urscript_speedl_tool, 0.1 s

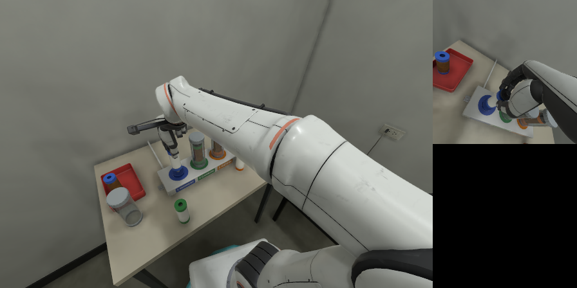R -167 429 446, 0 100 0, -48 0 88, 30, tips 22 41 176, 34 93 178, 9 92 177, -14 60 80, -31 59 72. Camera 609, 0 67 75, 100 0 0

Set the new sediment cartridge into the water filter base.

speedl(in_tool([-0.002, 0.002, 0.027, 0.00, 0.00, 0.00]), a=5)
rq_move(226)
set_thumb([0.000, 0.000, 0.000])
set_index([0.000, 0.000, 0.000])
set_middle([0.000, 0.000, 0.000])
set_ring([0.000, 0.000, 0.000])
set_little([0.000, 0.000, 0.000])
